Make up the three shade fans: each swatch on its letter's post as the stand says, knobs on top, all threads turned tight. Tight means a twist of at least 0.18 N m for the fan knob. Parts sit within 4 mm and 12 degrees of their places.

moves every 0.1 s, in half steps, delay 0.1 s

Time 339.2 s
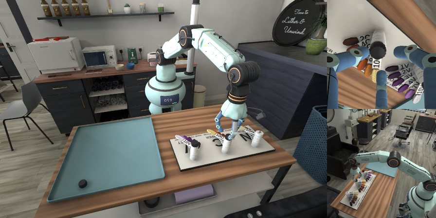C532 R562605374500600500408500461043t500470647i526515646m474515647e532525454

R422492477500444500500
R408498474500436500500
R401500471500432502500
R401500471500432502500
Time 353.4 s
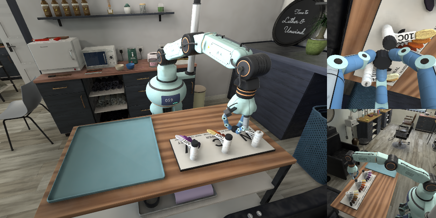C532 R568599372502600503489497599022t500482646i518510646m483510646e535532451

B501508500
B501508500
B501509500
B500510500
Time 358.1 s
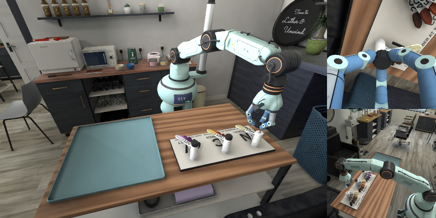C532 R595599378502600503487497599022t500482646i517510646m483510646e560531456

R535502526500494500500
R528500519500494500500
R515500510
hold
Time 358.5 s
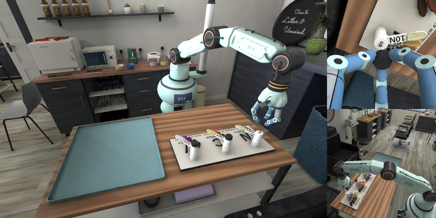C532 R603599383502600503482497598022t500482646i517510646m483510646e564527459

R500500500
hold
R500502500
R500520500496496502500
R502536498494492503500
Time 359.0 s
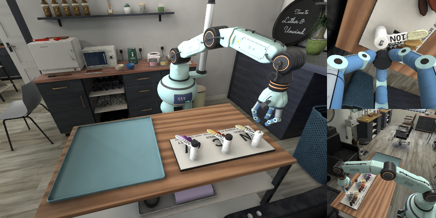C532 R603600383502600503481497598022t500482646i517510646m483510646e564528459

R502538500496494504500
R500536500
R500528500
R500520500
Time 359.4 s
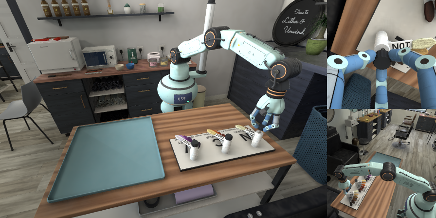C532 R603608383499600500478499598022t500482646i517510646m483510646e565528459

R500514500
R500512500
R500510500
R500508500500506500500
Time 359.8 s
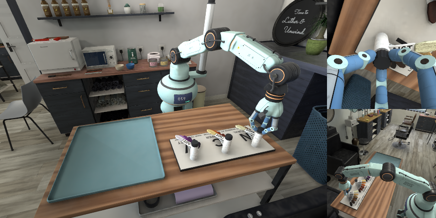C532 R603611383500600500478500598022t500482646i517510646m483509646e565529459

R500506500500546500500
R498504500500588500500
R498504500500608500500
R498504500500612500500
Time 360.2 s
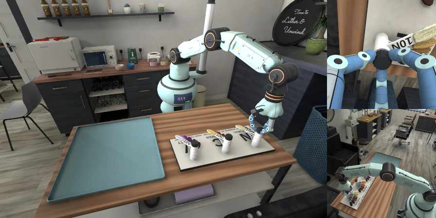C532 R603611383500600500521500598022t500482646i517510646m483510646e565529459

R498504500500612500500
R498504500500614500500
R498504502500614500500
R498504502500614500500
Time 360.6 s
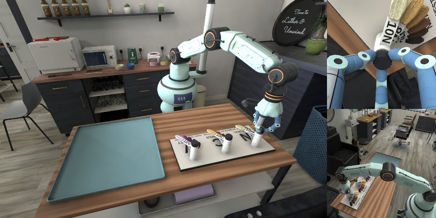C532 R603611383500600500586500551022t500482646i518510646m483510646e565529459

R500504502500612500500
R500504502502614500500
R500504502502614500500
R500504502500612500500
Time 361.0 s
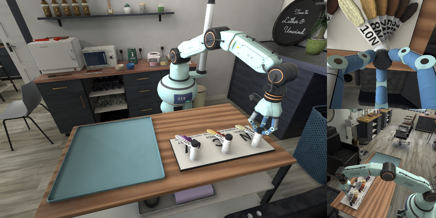C532 R602611383500600500595500470022t500482646i517510646m483510646e565528459

R500504502500614500500
R500504502500612500500
R502504502500612500500
R502504502500612500500
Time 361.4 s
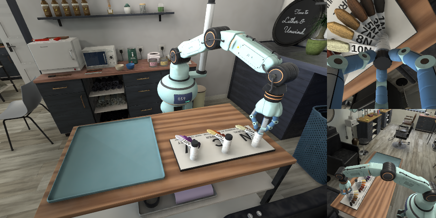C532 R602611384499600500542500409022t500482646i518510646m483510646e565528459

R502504500500614500500
R502504500500612500500
R502504500500614498500
R502504500500614498500
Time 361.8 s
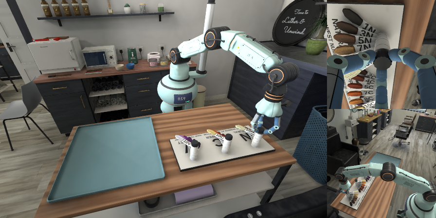C532 R603611384499600500461500408022t500482646i517510646m483510646e565528459

R502504500500612500500
R502504500500612500500
R500504498500614500500
R500504498500614500500t500515493m518489490
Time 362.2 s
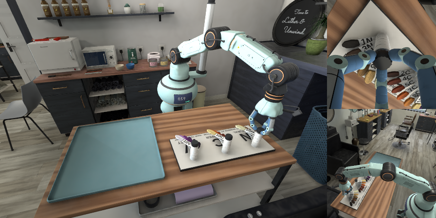C532 R603611384500600500406500467022t500482646i518510646m484510646e565528459

R500504498500612500500
R500504498500610500500
R500504498500614500500
R500504498500606500500
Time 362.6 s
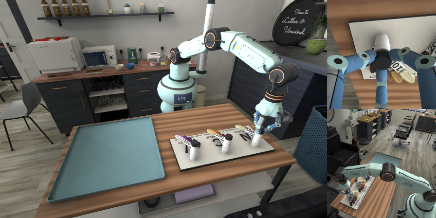C532 R603611383500600500412500548022t500482646i518510646m483510646e565529459

R500504500500566500500
hold
R500504500500504500500
hold
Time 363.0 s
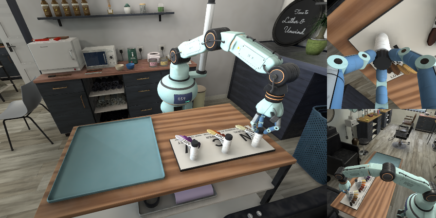C532 R603611383500600500438500578022t500482646i518510646m483510646e565529459

Rt500511495i485492493m513491494
Rt500504498i495497498m505497498
Rt500499500i501500500m499501500
Rt500497500i503502500m498502500
Rt500495500i504503500m496502500
Rt500493500i505503500m495503500
Ri503502500m496502500
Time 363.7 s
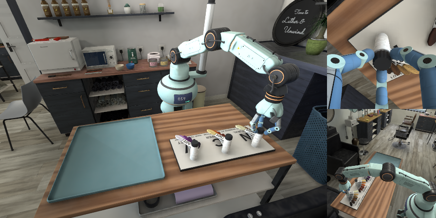C532 R603612383500600500438500578030t500478646i521512647m480512646e565529459

Rt500497500i501501500
R500500500500492500500
R500500500500454500500
R500500500500412500500
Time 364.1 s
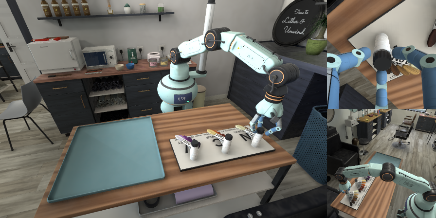C532 R603612383500600500433500574037t500474646i523514647m477513646e565529459

R500500500500392500500
R500500500500390500500
R500500500500390500500
R500498500500388500500
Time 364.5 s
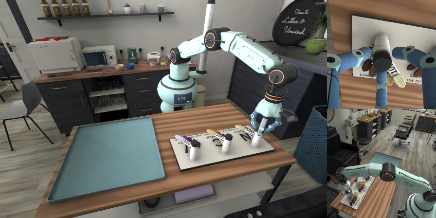C532 R603612383500600500400500505037t500474646i523514647m477513646e565529459

R500498500500388500500
R498500500500390500500
R498500500502388500500
R500500500502388500500
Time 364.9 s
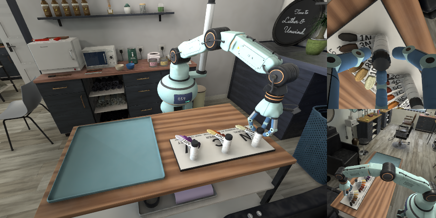C532 R603612383500600500430500428037t500474646i523514647m477513646e565529459

R500500500500390500500
R500500500500388500500
R500500500500388500500
R500500500500390500500
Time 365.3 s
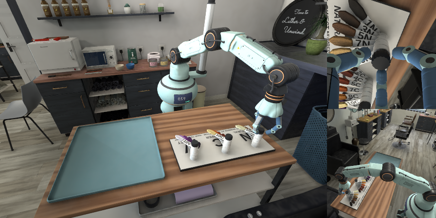C532 R603611383500600500507500400037t500474646i523514647m477513646e565529459

R500500500500390500500
R500500502500388500500
R500500502500390500500
R500500500500386500500
